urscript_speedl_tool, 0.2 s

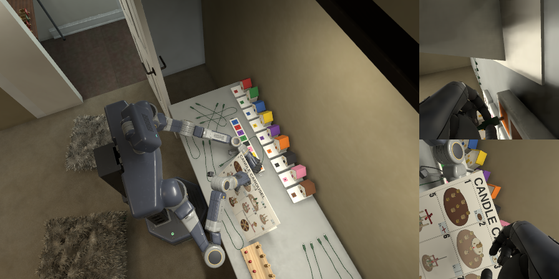R 127 1344 400, 27 94 -22, 62 1 79, 12, tips 17 28 106, 17 66 108, 6 44 74, -10 40 66, -21 39 60. L 271 1560 584, 84 55 0, -1 2 100, 2, tips 18 -34 106, 18 -56 108, 6 -45 65, -10 -42 58, -21 -40 53. Base. Camera 1607, -3 89 45, 100 3 0

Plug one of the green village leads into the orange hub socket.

speedl(in_tool([0.000, 0.000, 0.000, 0.00, 0.00, 0.00]), a=5) # right
rq_move(224) # right
set_thumb([0.000, 0.000, 0.000]) # right
set_index([0.000, 0.000, 0.000]) # right
set_middle([0.000, 0.000, 0.000]) # right
set_ring([0.000, 0.000, 0.000]) # right
set_little([0.000, 0.000, 0.000]) # right
speedl(in_tool([0.006, -0.003, 0.002, 0.00, 0.00, 0.00]), a=5) # left
rq_move(255) # left
set_thumb([0.000, 0.000, 0.000]) # left
set_index([0.000, 0.000, 0.000]) # left
set_middle([0.000, 0.000, 0.000]) # left
set_ring([0.000, 0.000, 0.000]) # left
set_little([0.000, 0.000, 0.000]) # left
set_base([0.000, 0.000, 0.00])
